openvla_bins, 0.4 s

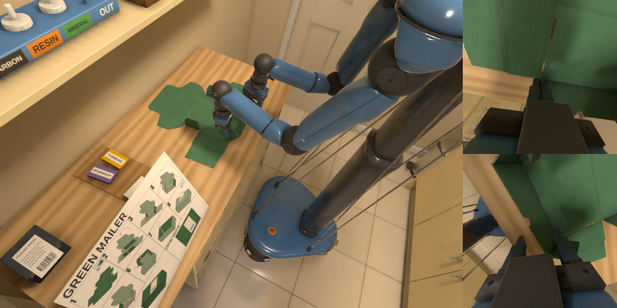R 85 -208 1125, -16 58 80, -79 -57 25, 60. L -19 -90 1086, 7 61 79, 36 -75 55, 6. Base. Camera 889, 9 -57 -82

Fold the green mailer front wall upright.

120 142 129 139 108 79 164 128 128 128 128 128 128 1 128 128 128
